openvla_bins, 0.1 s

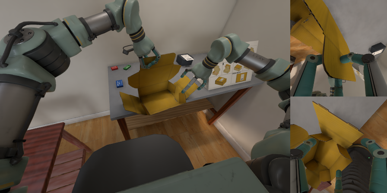R 258 -69 574, -23 53 82, 32 83 -45, 126, tips 0 -71 147, 61 35 147, -62 36 146. L 35 -165 509, 40 49 77, -38 -68 63, 1, tips 0 12 131, 6 -4 129, -5 -4 129. Base. Camera 504, 0 -68 -73

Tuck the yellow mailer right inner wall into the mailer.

146 128 128 132 117 122 226 128 128 128 128 128 128 128 128 128 128 128 128 128 128 128 7 128 128 128 128 128 128 128 128 128 128 128 128
